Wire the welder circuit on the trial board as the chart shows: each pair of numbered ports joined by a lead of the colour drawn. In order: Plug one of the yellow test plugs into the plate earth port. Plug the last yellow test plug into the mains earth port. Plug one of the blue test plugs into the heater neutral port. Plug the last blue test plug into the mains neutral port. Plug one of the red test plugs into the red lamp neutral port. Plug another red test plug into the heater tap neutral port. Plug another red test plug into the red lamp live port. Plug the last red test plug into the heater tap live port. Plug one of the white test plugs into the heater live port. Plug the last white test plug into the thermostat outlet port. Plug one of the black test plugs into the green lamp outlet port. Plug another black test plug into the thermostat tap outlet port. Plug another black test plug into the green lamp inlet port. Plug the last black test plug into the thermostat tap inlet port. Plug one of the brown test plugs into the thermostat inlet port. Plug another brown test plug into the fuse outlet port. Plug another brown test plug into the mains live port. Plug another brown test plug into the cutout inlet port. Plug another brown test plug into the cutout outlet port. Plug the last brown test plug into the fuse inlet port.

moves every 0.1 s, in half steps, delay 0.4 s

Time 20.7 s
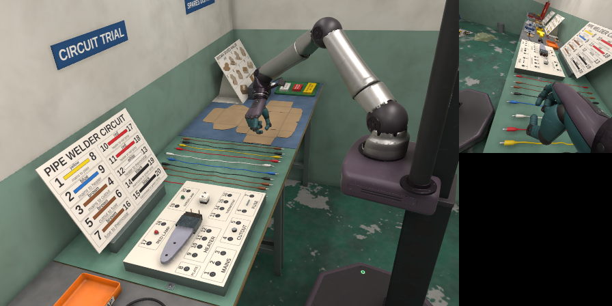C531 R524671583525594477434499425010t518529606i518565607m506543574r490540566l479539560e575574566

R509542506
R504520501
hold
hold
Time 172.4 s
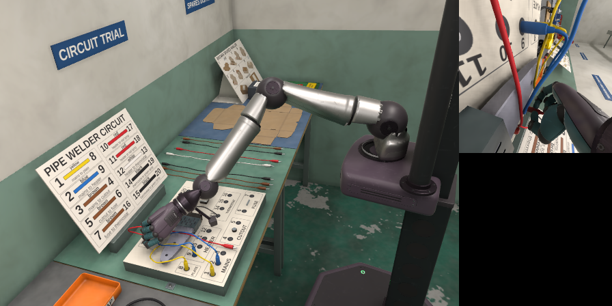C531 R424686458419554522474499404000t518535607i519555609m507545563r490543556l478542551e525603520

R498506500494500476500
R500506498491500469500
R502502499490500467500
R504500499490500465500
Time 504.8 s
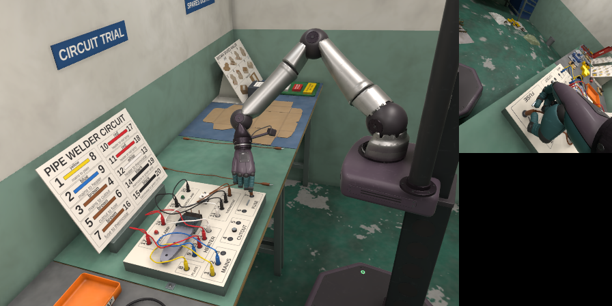C531 R504684509500600500500500400002t518534607i519558608m506544574r490540566l479539560e565578562

R512508501t500501498i501497498
R510512502t501507496i502492495m500500498r500500498l500500498
R504514501t501512493i502488492m500500497r500500497l501500497
R500514500t501513493i501487492m500500497r500500497
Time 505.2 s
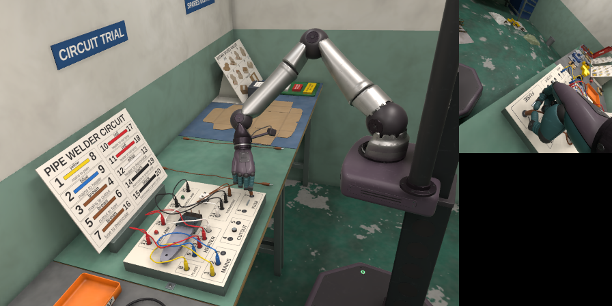C531 R504684509500600500500500400000t518536607i519553609m506544574r490540566l479539560e565578562

R499514498m500500497r500500497l501501497
R503514497m500500497r500500497
R507514498m501500497r500500497l500500498
R508514500m501500497r500500497l500500498
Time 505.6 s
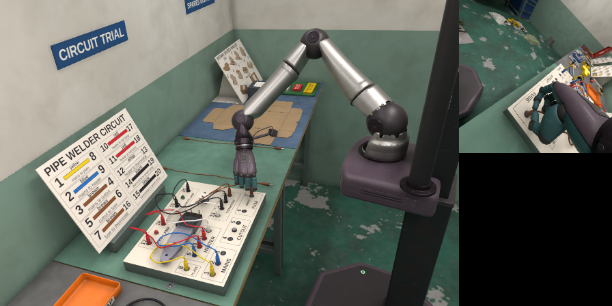C531 R505685509500600500500500400000t517536606i521553608m506544571r490540564l479539557e565579562

R509514504
R506514508m500500497r500501497l500501498
R502512507
R499508506m500500497l500501498
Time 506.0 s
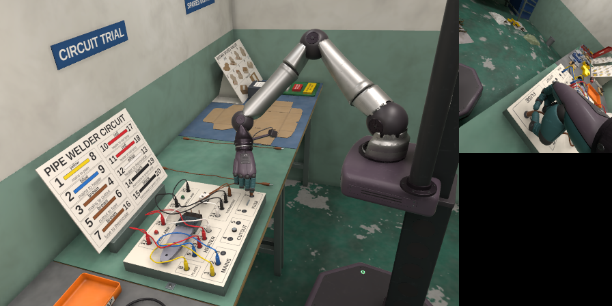C531 R505686508500600500500500400000t516535605i519553608m506544568r490540560l479540555e565579562

R497508503m500501498r499501499
R498510501
R500510500
Rr500501499l500501499
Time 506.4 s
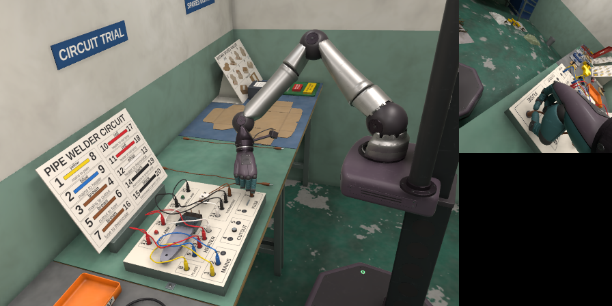C531 R505687509500600500500500400000t517535606i519553608m507544565r490541557l479541552e565580563

hold
hold
R501506502t502512495i502489494r500501500l500500501
R501504502t501505498i500498497m500499504r500499504l501498504
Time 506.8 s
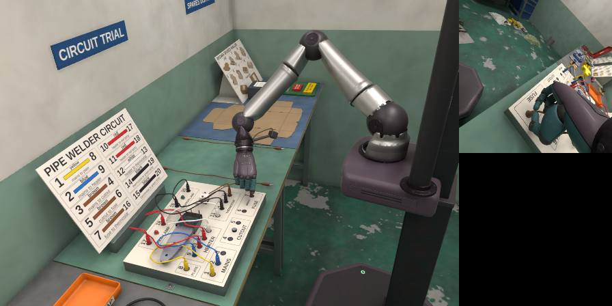C531 R505687509500600500500500400000t517535606i519553608m507545563r490542556l478541551e565580562

R501502502t501496500i499509500m500499508r500498508l501497507
Rt501493502i498512500m500499506r500499506l501498507
Rt500491503i498513501r500500503
R502498499t500495501i499506501m499500504r500500502
R502488499t500499499i500501500m499500508r500500502l500500501
R502476499m499500508r500500502
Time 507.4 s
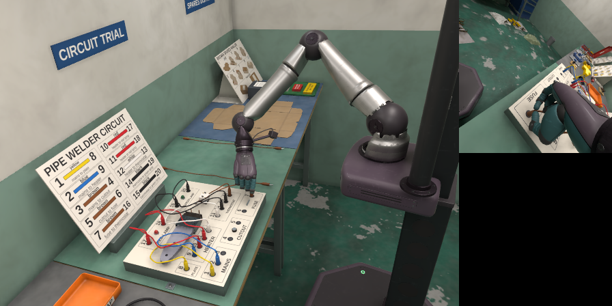C531 R505687509500600500500500400001t517534605i519558607m507544568r490541562l479539556e565580563

R502456499m500500506
R502442499r500499501
R501430496m501500500
R501428496m500500498
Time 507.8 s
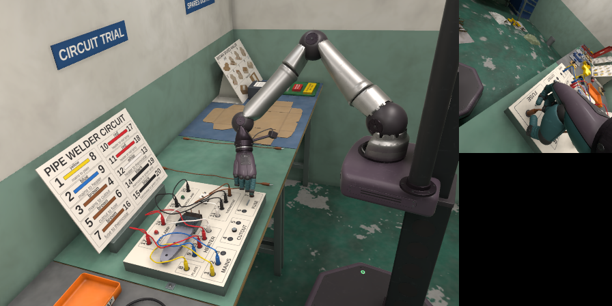C531 R505686509500600500500500400012t517528607i517566608m506543574r490541565l479539559e565579562

R500438498
R502452499m500500498
R502472499m500500498
R502486499
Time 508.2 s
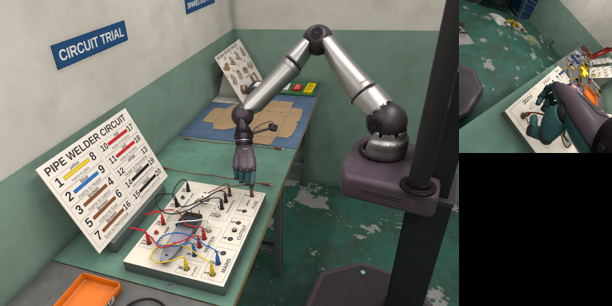C531 R505677509500600500500500400011t517528606i518566608m506543578r490540566l478539559e569573560

hold
R502498500
hold
hold
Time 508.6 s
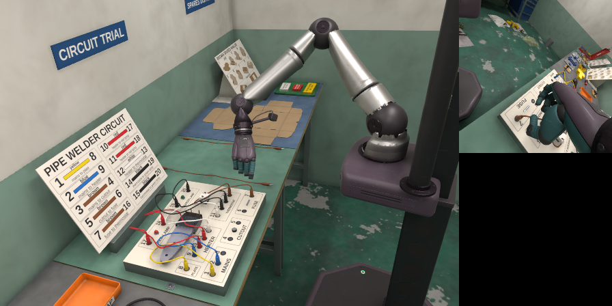C531 R505669508500600500500500400011t517529606i518566608m506543575r490540566l478539559e572569559

R504496516500506498500t500502499i500498499m500500499
R510494533500514494500t500504499i500496499m500500497r500501498l500500498
R516492560499524489500t500501500i500499500m500500499r500501500l501500500
R519490579497530487500t500499501m500500501r500500501
R522490592496536484500l500500501
R525496597496536483500
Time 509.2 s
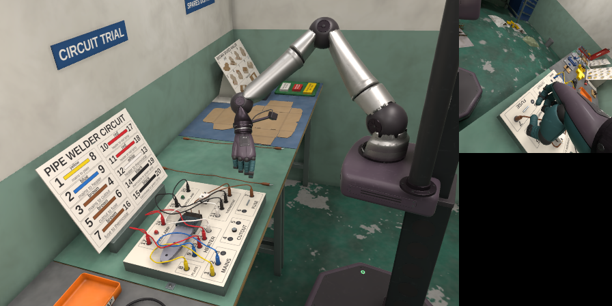C531 R505669509501600500498500400010t517529606i518565607m506543574r490540566l478539559e573569559

R528516596498536483500
R528538587498532485500
R526564570499524489500
R522580551500514494500
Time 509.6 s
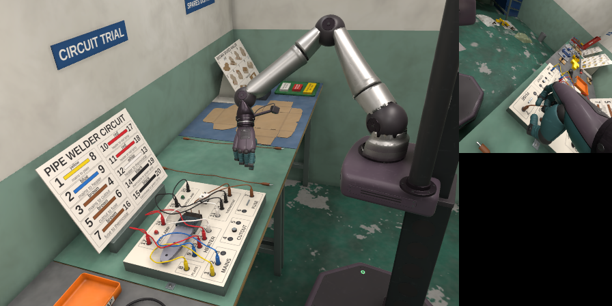C531 R508668522508600497481499402009t517529606i518564607m506543574r490540566l479539559e579568562

R518590533
R517592521
R513582514
R510564509
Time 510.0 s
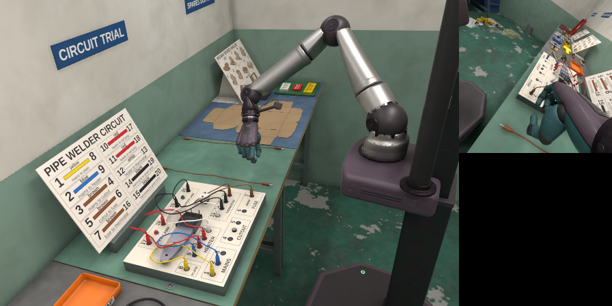C531 R513674536515599494464499407010t517529607i518564607m506543574r490540566l478539559e582573567

R507538506
hold
hold
hold
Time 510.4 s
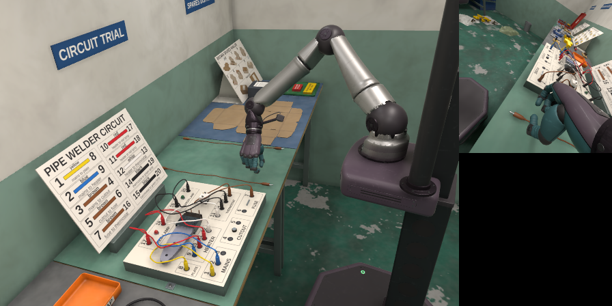C531 R515689540516598493463500407010t517529607i518564607m506543574r490540566l478539559e579581571

hold
R507510498498500493500
R512520495493500486500
R519534490491498477500
R519542488490498475500
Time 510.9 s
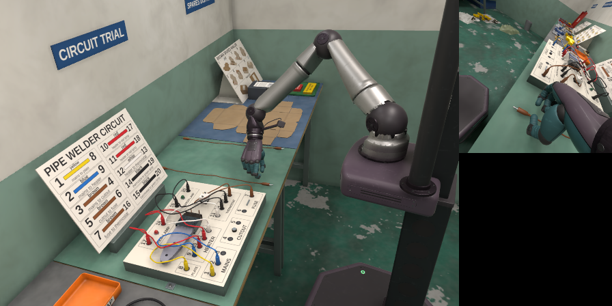C531 R516692540516599494463500407010t517529607i518564607m506543574r490540566l478539559e579582572

R517544490493498480500
R512540495495500486500
R507530498
R502522499
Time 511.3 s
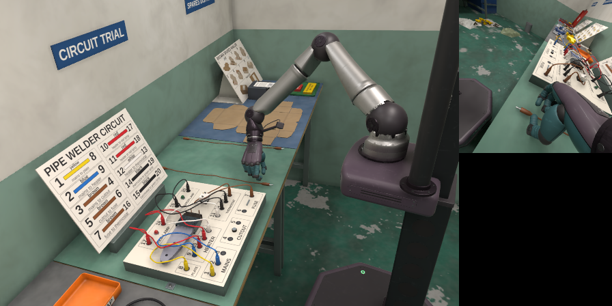C531 R518696539524597490463500407010t517529607i518564607m506543574r490540566l478539559e575587573

R500512498
R500506498
hold
hold
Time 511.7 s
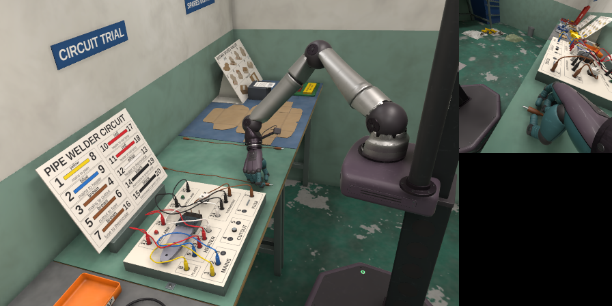C531 R520702538532594487464500407010t517529607i518564607m506543574r490540566l478539559e571592573

Rt500505500i501495500
hold
hold
Ri500495500
hold
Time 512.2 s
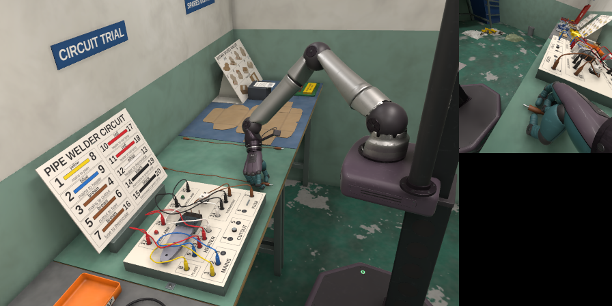C531 R520703538532594488464500407008t518530606i518563608m506543574r490540566l478539559e571592573

Rt499498500i500495500
Rt499499500i500499500
Rt500503498i501498498m500500498r500500498l501500499
Rt501507497i501496497m500500497r500500497l501500497
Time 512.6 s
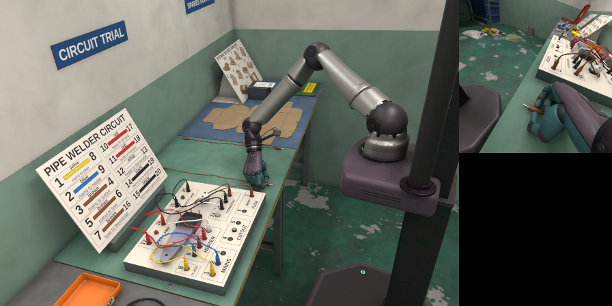C531 R520704538532594488464500407001t518534606i518557608m506543574r490540566l478539559e571593573

Ri501495497m500500497r500500497
R502496499t500504499i500496499m500500497r500500497l501500497
R502490499t500502500i500498500m500500497r500500497
R502484499m500500497r500500497l500500498
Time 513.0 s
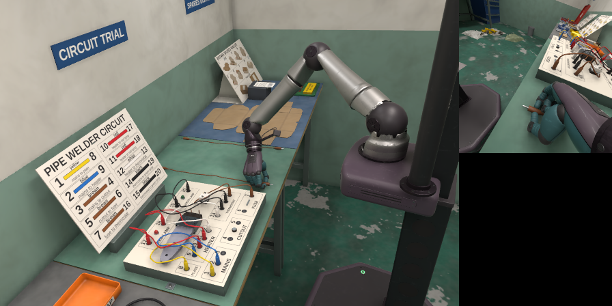C531 R520704538532594488464500407000t518535605i519556607m506543572r490540565l479539558e571593574

R502478500m500500497r500500497l500500498
R500472500t500503499i500496499m500500497r500501498l500501498
R500468500
R500472498
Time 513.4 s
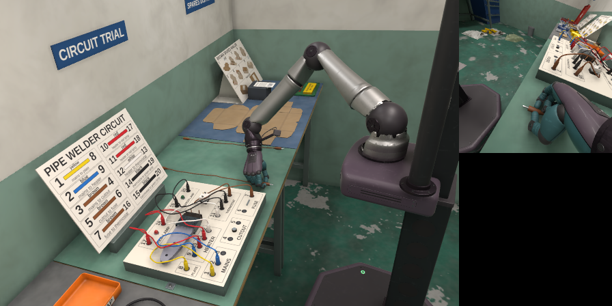C531 R520703538532594488464500407000t518535606i519556608m506543568r490540561l479539555e571592573

Rt501504499i501496498m500501499r499501499
hold
hold
hold
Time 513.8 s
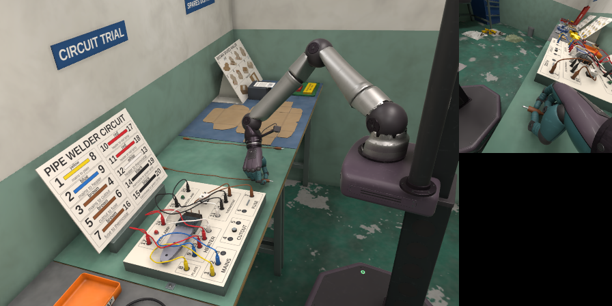C531 R520698538532594488464500407000t518535606i519555608m506543566r490541559l479540553e572589573

R506480500500496506500
R509456498500492515500
R513424497503486528500m500500501
R516400496503482536500r500501500
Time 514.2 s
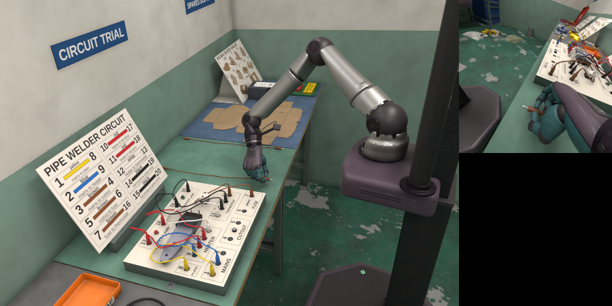C531 R520697538532594488464500407000t518535606i519555608m506544565r490541558l479540553e573588572

R518384494504480542500t500503499i500497498
R520380495503480544500m500500501
R520380495503478544500t501504498i501496497
R520380495504478542500t501505498i501495497m500500499r500500499l500501499
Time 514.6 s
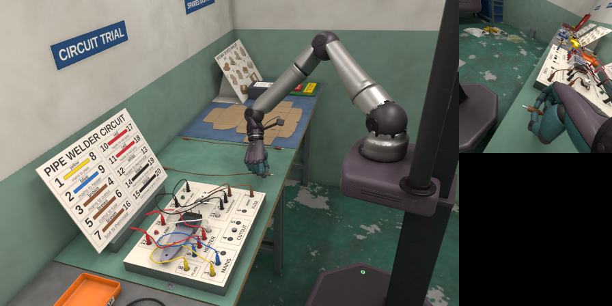C531 R521687538521597491470497405000t518535607i519555608m506544566r490541558l479540553e581580571

R520380495504478542500t501505497m500500498r500501498
R520380495504480542500t500506497i501494497m500501497l500501499
R520382495503478544500
R520382495503478544500l500500499e596462456
